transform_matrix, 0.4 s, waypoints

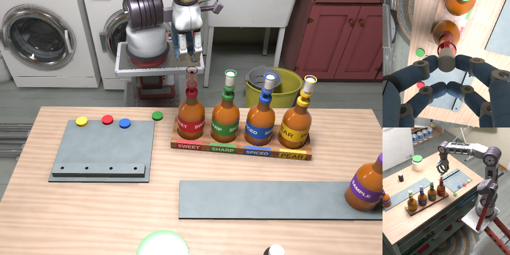R 722 124 324, 0 0 -100, 98 20 0, 16, tips 19 -15 146, 18 17 146, -18 6 143, -18 -6 142. Base. Camera 1485 74 862, -68 6 -73, 8 100 1
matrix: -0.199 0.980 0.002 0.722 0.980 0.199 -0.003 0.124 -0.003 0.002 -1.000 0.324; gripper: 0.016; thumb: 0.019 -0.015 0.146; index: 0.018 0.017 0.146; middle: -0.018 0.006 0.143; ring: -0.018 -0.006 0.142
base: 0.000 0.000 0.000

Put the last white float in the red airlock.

matrix: -0.200 0.980 0.003 0.724 0.980 0.200 -0.001 0.122 -0.002 0.002 -1.000 0.302; gripper: 0.001; thumb: 0.019 -0.004 0.142; index: 0.018 0.002 0.140; middle: -0.018 0.003 0.141; ring: -0.018 -0.002 0.141
